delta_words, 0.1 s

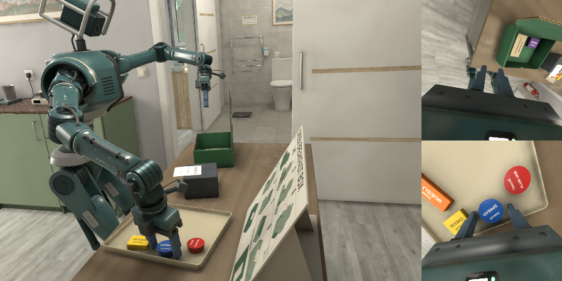R -143 502 714, 9 98 16, 83 2 -56, 66. L -43 339 1561, -2 94 -34, -1 -34 -94, 24. Base. Camera 522, -2 31 95, 100 6 0

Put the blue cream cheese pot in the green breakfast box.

R right 1 near 1 close 25 L right 0 B500500500
